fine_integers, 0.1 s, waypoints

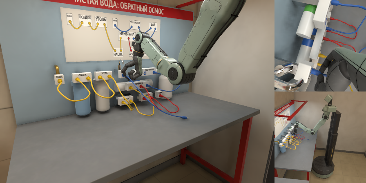R 691 -111 235, 59 53 -61, -25 -60 -76, 0, tips 22 44 128, 25 67 130, 8 53 79, -14 50 71. Base. Camera -41 609 396, 64 -73 -24, -76 -65 -1
69138,-11073,23517,-22081,6334,-6015,0,2194,4424,12769,2471,6661,13005,832,5275,7939,-1350,5049,7056,0,0,0

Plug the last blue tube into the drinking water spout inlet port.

69181,-11053,23528,-22052,6203,-6051,177,2234,3698,12957,2375,7622,13007,829,5218,8473,-1358,4909,7512,23,0,-8
